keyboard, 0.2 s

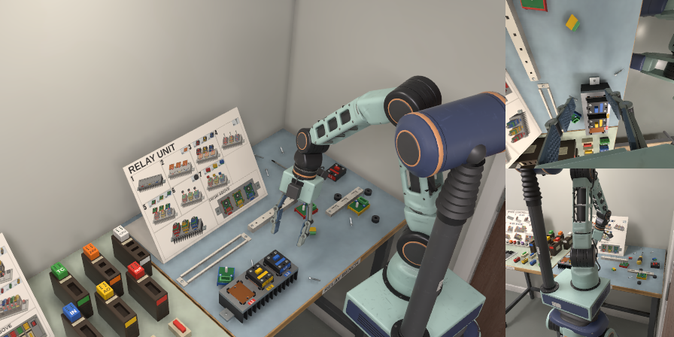R 144 1263 1197, -16 96 -24, 83 0 -55, 69. Base. Camera 1382, 2 65 76, 100 -4 0

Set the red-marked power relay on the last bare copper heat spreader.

> d20 f3 w44 k1 q9 j1
